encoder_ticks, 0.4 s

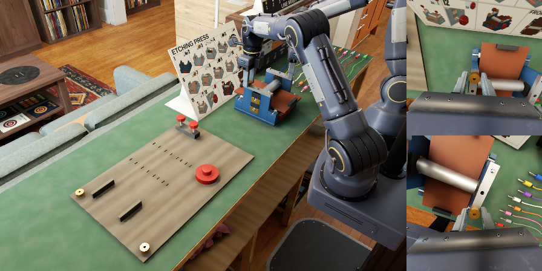R joints -10 23 -2 101 -22 61 -8, 448 -195 148, 0 0 -100, 46 -89 0, 30. L joints -32 52 -6 65 -13 73 34, 539 -24 148, -1 0 -100, 2 -100 0, 30. Torso joints 530. Base. Camera -19 932 773, 49 -60 -64, -77 -64 1
1933,2306,2028,3196,1798,2747,1962,30,1685,2645,1981,2785,1895,2881,2436,30,530,0,0,2048

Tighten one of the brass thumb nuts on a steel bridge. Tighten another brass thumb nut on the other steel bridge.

2022,2309,2142,3194,1751,2765,1375,30,1613,2654,1842,2790,2006,2867,2999,30,530,0,0,2048
